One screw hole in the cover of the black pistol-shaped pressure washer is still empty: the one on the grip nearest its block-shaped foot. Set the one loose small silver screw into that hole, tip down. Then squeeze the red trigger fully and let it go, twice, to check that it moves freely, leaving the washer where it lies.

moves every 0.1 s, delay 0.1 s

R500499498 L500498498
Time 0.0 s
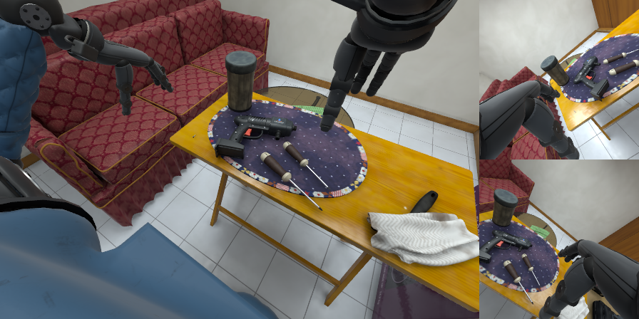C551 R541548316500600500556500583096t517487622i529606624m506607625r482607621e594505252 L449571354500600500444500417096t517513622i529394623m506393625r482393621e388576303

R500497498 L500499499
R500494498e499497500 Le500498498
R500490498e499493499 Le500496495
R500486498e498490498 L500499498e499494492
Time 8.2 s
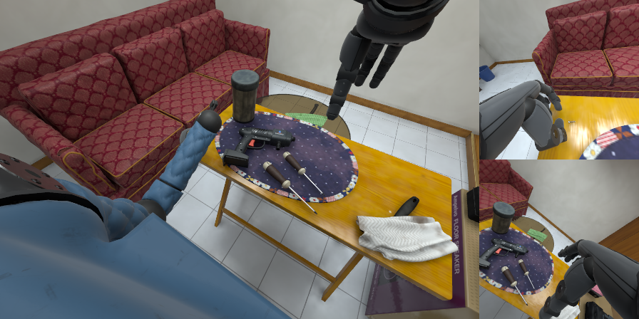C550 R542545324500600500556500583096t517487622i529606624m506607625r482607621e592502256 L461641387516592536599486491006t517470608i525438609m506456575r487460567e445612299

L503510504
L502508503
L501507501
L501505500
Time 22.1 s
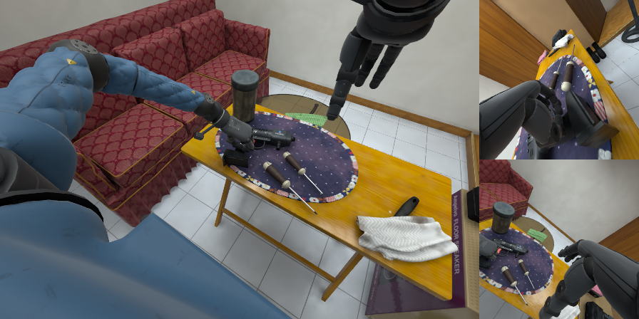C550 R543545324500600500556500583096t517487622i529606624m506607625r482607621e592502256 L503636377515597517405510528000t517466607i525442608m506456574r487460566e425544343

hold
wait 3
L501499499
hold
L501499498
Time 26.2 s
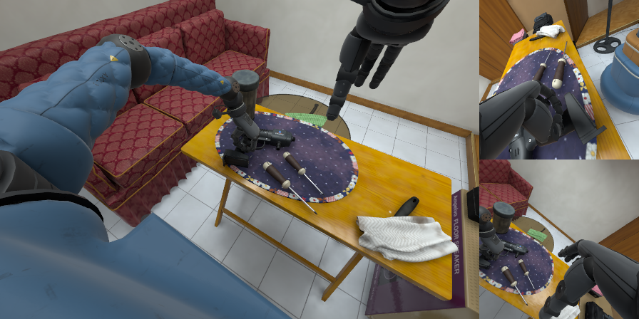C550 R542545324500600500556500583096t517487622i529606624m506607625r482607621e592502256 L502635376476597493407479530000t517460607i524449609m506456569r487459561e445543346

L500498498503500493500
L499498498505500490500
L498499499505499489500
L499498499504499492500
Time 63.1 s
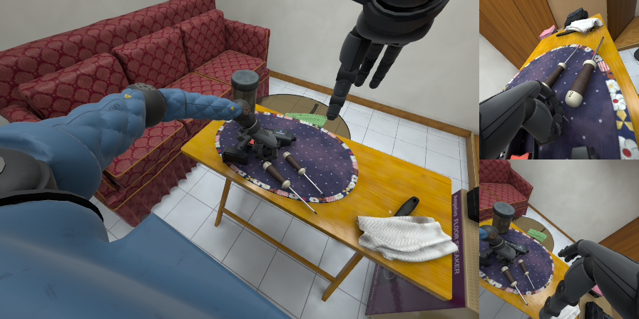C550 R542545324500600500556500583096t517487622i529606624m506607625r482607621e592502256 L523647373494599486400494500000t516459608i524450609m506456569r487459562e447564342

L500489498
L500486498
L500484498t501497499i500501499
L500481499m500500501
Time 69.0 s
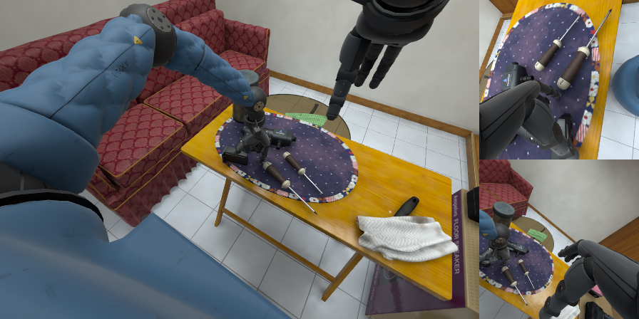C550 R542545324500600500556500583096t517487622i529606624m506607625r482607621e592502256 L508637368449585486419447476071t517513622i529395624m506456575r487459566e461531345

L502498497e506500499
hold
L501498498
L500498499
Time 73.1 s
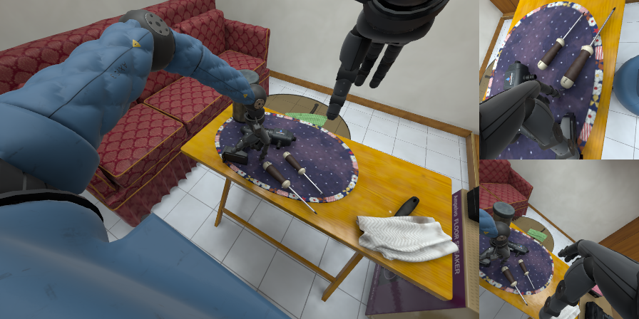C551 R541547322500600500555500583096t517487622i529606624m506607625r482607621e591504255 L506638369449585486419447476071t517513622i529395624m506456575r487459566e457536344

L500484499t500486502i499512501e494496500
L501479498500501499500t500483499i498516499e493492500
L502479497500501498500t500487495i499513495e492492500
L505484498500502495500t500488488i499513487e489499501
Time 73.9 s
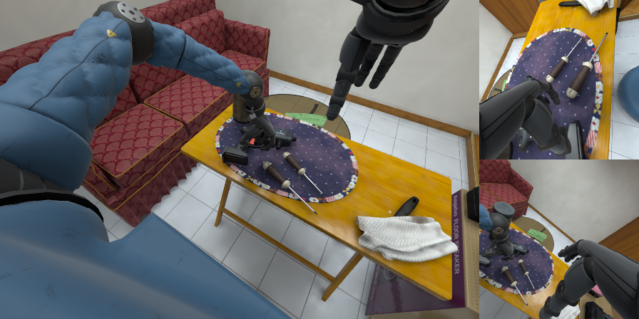C550 R542545324500600500556500583096t517487622i529606624m506607625r482607621e592502256 L514628371465593489408464483024t517482608i526427609m506456575r487459566e449533346

L514504497501507484500t500489500i499512500
L514505497501506484500i499505500
L514504498501506484500t500494500i499505500
L512503498501505486500t500501500i500501500
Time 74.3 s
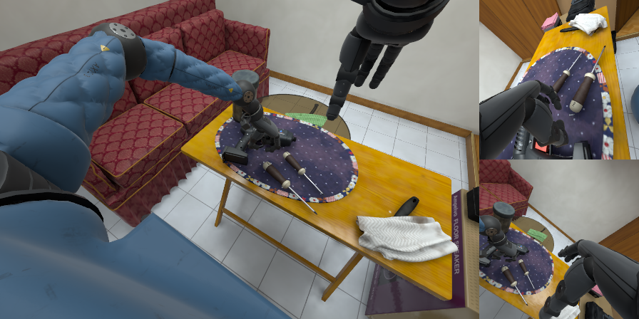C550 R542545324500600500556500583096t517487622i529606624m506607625r482607621e592502256 L521631370488599493401487493008t517471608i525437609m506456575r487459566e443541346

L509502498501504489500t501505499i500504499m500500498r500500499
L506501498500503494500t500503500i500501500m500501500r500500501
L502500499500501498500t500497500m500500501
Lm500500501r500500501
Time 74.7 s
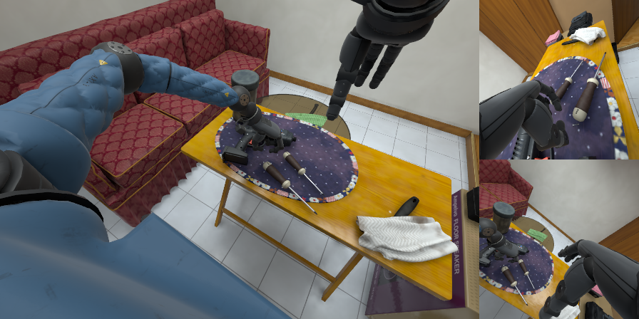C550 R543545324500600500556500583096t517487622i529606624m506607625r482607621e592502256 L524632370498600494400497497008t517472608i525439609m506456575r487459567e440546346

L500498498t500499500
Lt500499499i500502499m500500498r500500498
Lt500499500i500500499m500499500r500501500
Lt500499499i500501499m500500499
Lt500498500i500499500m500500501r500500501
Li500499501
hold
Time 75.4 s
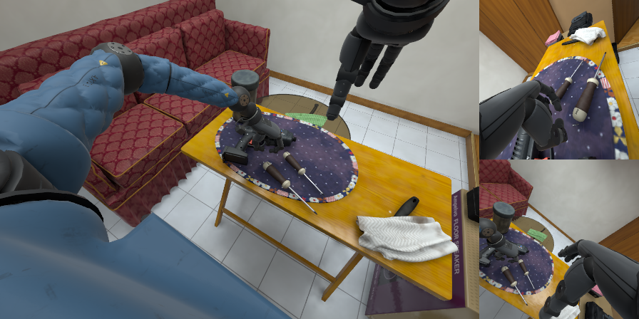C550 R542545324500600500556500583096t517487622i529606624m506607625r482607621e592502256 L524632370498600494400497497004t517468607i525439609m506456575r487460567e440546346

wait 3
L500504499
L500511499
L500517498
L500520498
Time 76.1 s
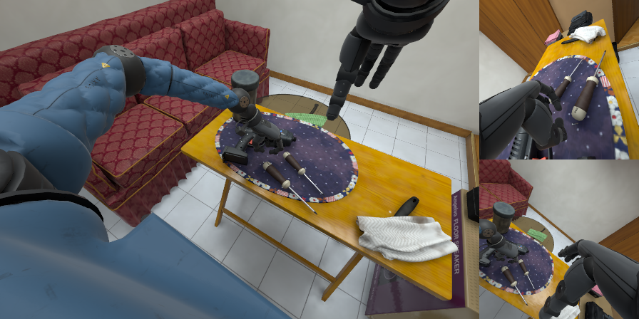C550 R542545324500600500556500583096t517487622i529606624m506607625r482607621e592502256 L524636370498600494400497497004t517468607i525439609m506456575r487460567e442550345

L500519498
L500516499
L500512499
L499508498
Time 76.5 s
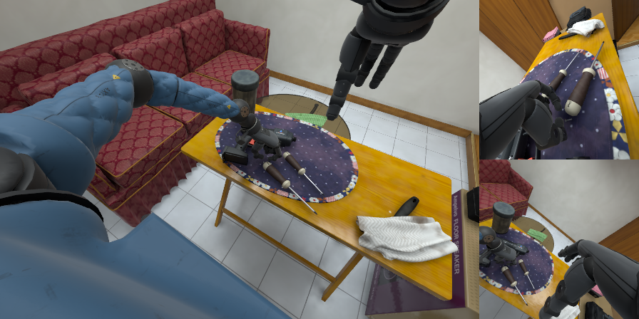C550 R542545324500600500556500583096t517487622i529606624m506607625r482607621e592502256 L524644370497600494400497497004t517468607i525439609m506456575r487460567e444555344

L500505499
L500504499
hold
L500499498
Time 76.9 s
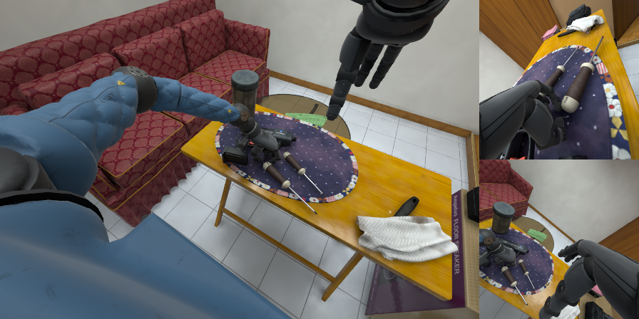C550 R542545324500600500556500583096t517487622i529606624m506607625r482607621e592502256 L523647370497600494400497497004t517468607i525439609m506456575r487460567e444557344

hold
L500498499
hold
L500499499
L500500498
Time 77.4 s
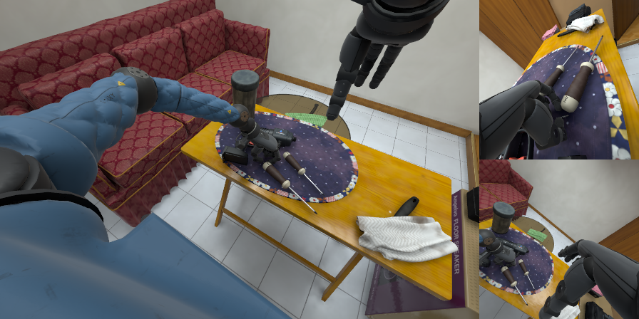C550 R542545324500600500556500583096t517487622i529606624m506607625r482607621e592502256 L523647370498600494400497497004t517468607i525439609m506456575r487460567e444557344

L500500498
L500500498
L500500498
hold
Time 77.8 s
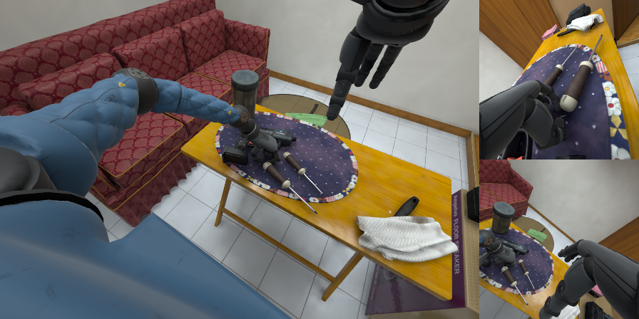C550 R542545324500600500556500583096t517487622i529606624m506607625r482607621e592502256 L523648370498600494400497497004t517468607i525439609m506456575r487460567e444558344

hold
Lt500499500i500502500
Lt500496500i500505500
hold
Lt500496500i500505500
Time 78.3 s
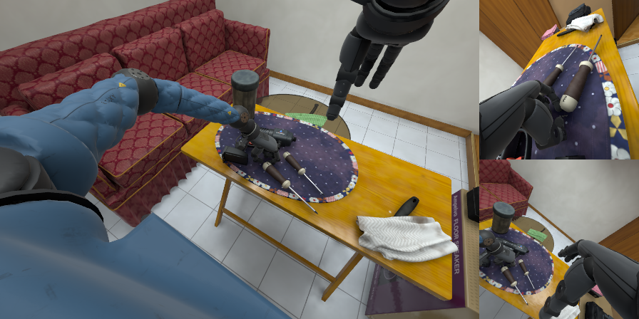C550 R542545324500600500556500583096t517487622i529606624m506607625r482607621e592502256 L523648370498600494400497497001t517466607i525442609m506456575r487460567e444558344

Lt500497500i500505500
Lt500497500i500505500
Lt500497500i500505499
Lt500496500i500505499
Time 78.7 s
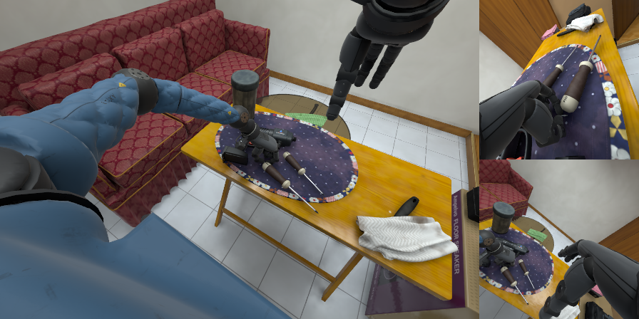C550 R542545324500600500556500583096t517487622i529606624m506607625r482607621e592502256 L523648370498600494400497497000t517463608i524447609m506456575r487460567e444558344

Lt501498499i500503499m500500499r500500499
Lt501498498i500503498m500500497r500500497
Lt501497498i500504498
Lm500500497r500500497
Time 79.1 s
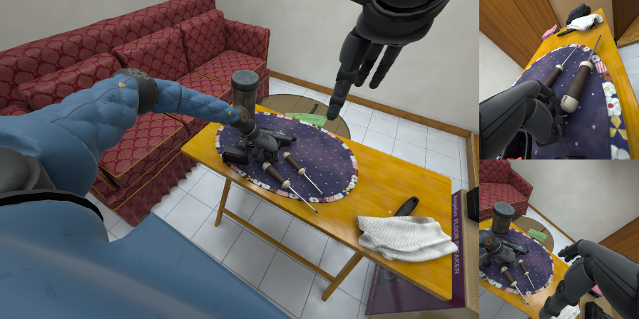C550 R542545324500600500556500583096t517487622i529606624m506607625r482607621e592502256 L523648370498600494400497497000t517463608i524448609m506456572r487460565e444558344

Lm500500497r500500497
hold
hold
L500497499
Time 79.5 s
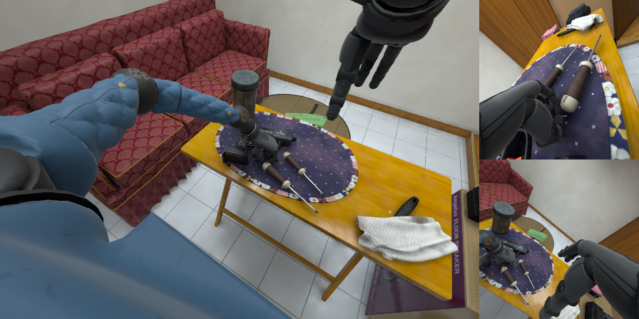C550 R542545324500600500556500583096t517487622i529606624m506607625r482607621e592502256 L523648370498600494400497497000t517463608i524448610m506456570r487460562e444558344

L500494499
L500492498
L500491498
L500489499
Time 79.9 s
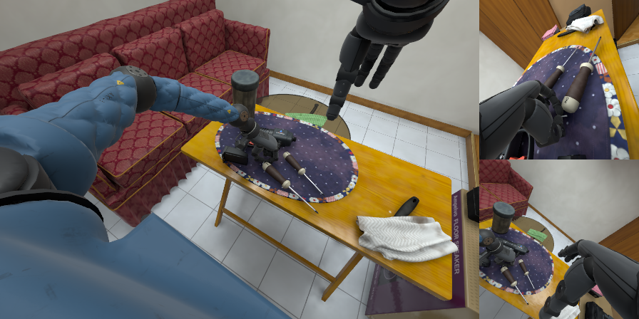C550 R542545324500600500556500583096t517487622i529606624m506607625r482607621e592502256 L523645370498600494400497497000t517463608i524448610m506456570r487460562e443556344

L500487499
L500485498
L500482498
L499481499
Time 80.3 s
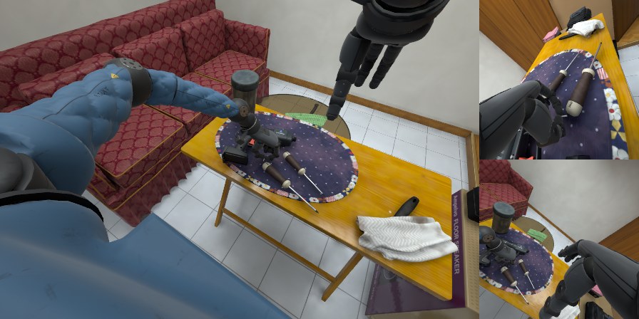C550 R542545324500600500556500583096t517487622i529606624m506607625r482607621e592502256 L523640370498600494400497497000t517463608i524448610m506456570r487460562e442552345

L497480499
L493479500
L491479501
L492481501
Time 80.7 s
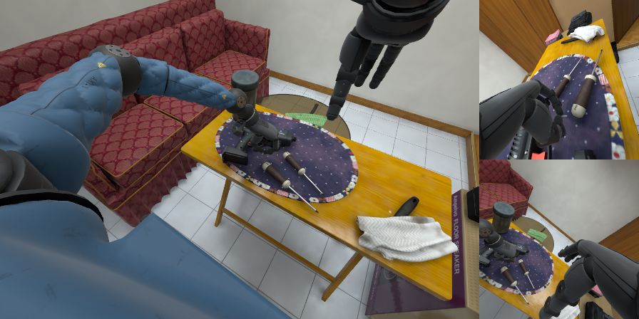C550 R542545324500600500556500583096t517487622i529606624m506607625r482607621e592502256 L521632371498600494400497497000t517463608i524448610m506456570r487460562e437546345

L493485500
L496491499
hold
L500498499
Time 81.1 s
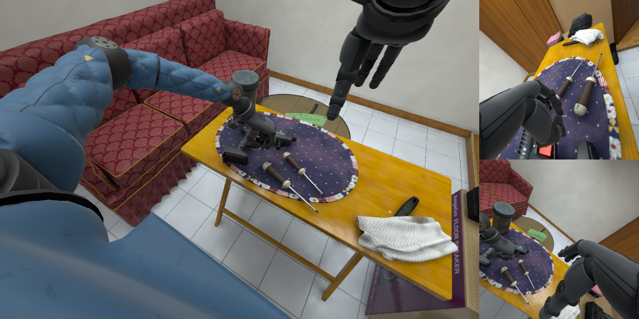C550 R543545324500600500556500583096t517487622i529606624m506607625r482607621e592502256 L519628371498600494400497497000t517463608i524448610m506456570r487460562e435544345

hold
R500501498
R501512500502500498500 L498497499504503498500
R502526501503500497500 L495496500508506496500
R503538502504500495500 L493496501512508494500
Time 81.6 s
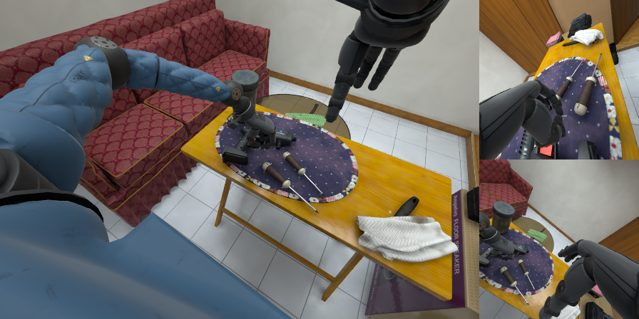C550 R543551325502600502556497583096t517487622i529606623m506607625r482607621e592504257 L518628372500600500400500501000t517463608i524448610m506456570r487460562e432544345

R504545504504500494500 L492496501514509493500
R503548504504500494500 L491496501514509492500
R503548504505500494500 L491496501514510492500
R504548504505500494500 L491496501515510493500
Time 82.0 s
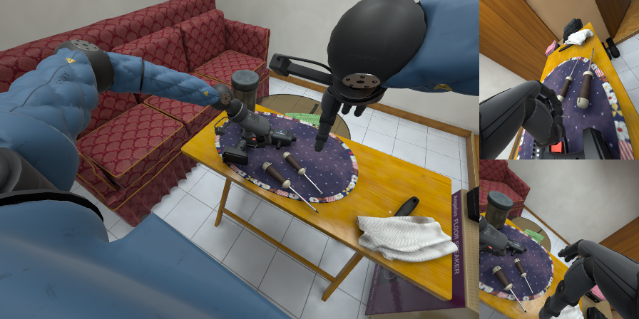C550 R545572327512599508555487583096t517487622i529606623m506607625r482607621e591513261 L514626374513597520402510516000t517463608i524448610m506456570r487460562e423546342

R504549503505500494500 L492496502515509493500
R504549504505500494500 L492497502514509492500
R503548504505499494500e491531512 L491497501513509491500
R504548504505499494500e495547510 L490497502512509489500
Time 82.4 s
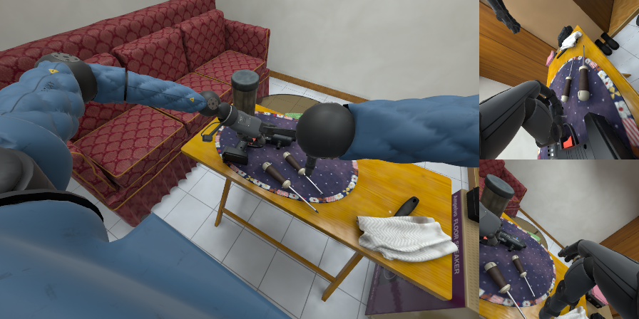C550 R546591330520597514553477582096t517487622i529606623m506607625r482607621e588525267 L512625376526590535406515531000t517463608i524448610m506456570r487460562e414552338

R504548504505500494500e498559506 L490497502512509488500
R504548504505500494500e498563501 L490497503512508487500
R503547503505500495500e496562496 L490496504512508487500
R503544502504500496500e496556492 L490497504512508487500
